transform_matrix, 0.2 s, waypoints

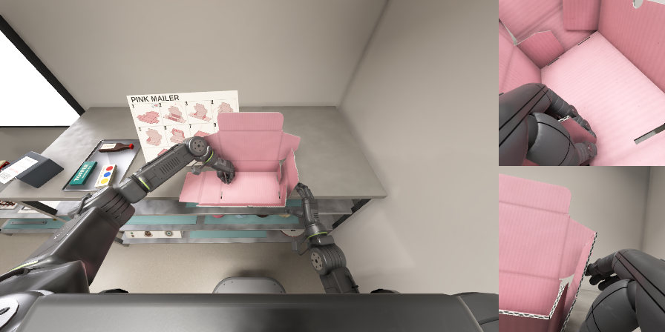R 395 -146 930, 72 45 -52, 67 -29 68, 81, tips 13 -10 103, 18 92 103, 3 89 105, -10 89 103, -23 85 87. L 500 91 874, -15 0 -99, -9 100 1, 0, tips 12 -32 103, 18 -42 104, 2 -40 103, -9 -38 101, -22 -44 91. Base. Head 0 52. Camera 124 -1 1452, 62 0 -78, 0 -100 0
right matrix: -0.161 0.670 0.724 0.395 0.843 -0.288 0.454 -0.146 0.513 0.684 -0.519 0.930; gripper: 0.081; thumb: 0.013 -0.010 0.103; index: 0.018 0.092 0.103; middle: 0.003 0.089 0.105; ring: -0.010 0.089 0.103; little: -0.023 0.085 0.087
left matrix: -0.984 -0.089 -0.152 0.500 -0.090 0.996 -0.002 0.091 0.151 0.012 -0.988 0.874; gripper: 0.000; thumb: 0.012 -0.032 0.103; index: 0.018 -0.042 0.104; middle: 0.002 -0.040 0.103; ring: -0.009 -0.038 0.101; little: -0.022 -0.044 0.091
base: 0.000 0.000 0.000
head: 0.001 0.902

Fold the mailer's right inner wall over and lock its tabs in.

right matrix: -0.140 0.614 0.777 0.400 0.794 -0.399 0.458 -0.135 0.591 0.681 -0.432 0.936; gripper: 0.075; thumb: 0.013 -0.004 0.105; index: 0.018 0.083 0.106; middle: 0.003 0.087 0.106; ring: -0.010 0.083 0.103; little: -0.023 0.083 0.088
left matrix: -0.980 -0.097 -0.172 0.499 -0.097 0.995 -0.009 0.092 0.172 0.007 -0.985 0.864; thumb: 0.018 -0.065 0.084; index: 0.016 -0.025 0.095; middle: 0.005 -0.034 0.100; ring: -0.009 -0.036 0.100; little: -0.023 -0.044 0.091
